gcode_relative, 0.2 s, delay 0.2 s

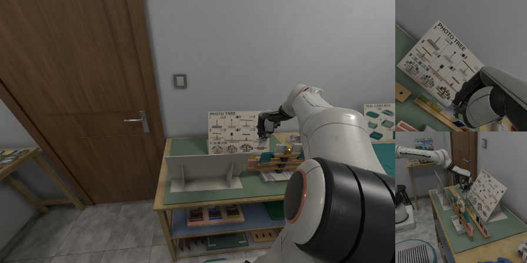R 573 -257 240, 5 -12 -99, 100 -2 5, 0, tips 21 56 176, 34 73 178, 9 75 177, -15 60 80, -31 59 72. Base. Camera 30 147 636, 84 -8 -53, -9 -100 0

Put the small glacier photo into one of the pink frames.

G91 G1 X-21.2 Y27.7 Z-4.6 A-1.4 B-0.5 C0.1 S0.0
